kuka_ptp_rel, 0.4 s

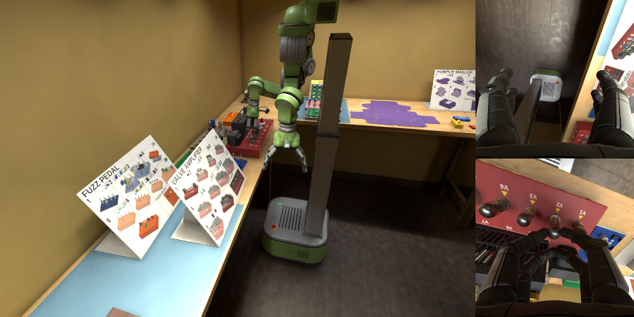R joints -60 -18 56 74 123 137 79, 295 140 131, 12 4 -99, -31 95 0, 15, tips 18 -16 146, 18 15 147, -18 7 143, -18 -6 143. L joints 96 -29 88 54 118 151 -151, 44 574 203, 0 0 -100, 99 12 0, 126, tips 18 74 147, 18 -74 147, -18 -74 147, -18 74 147. Torso joints 840. Base. Camera -44 1382 722, 28 -81 -51, -95 -30 -4

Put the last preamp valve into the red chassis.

R: PTP_REL {A1 -0.02, A2 0.51, A3 -2.32, A4 0.90, A5 1.82, A6 -2.44, A7 2.41}
R: GRIP(0.7)
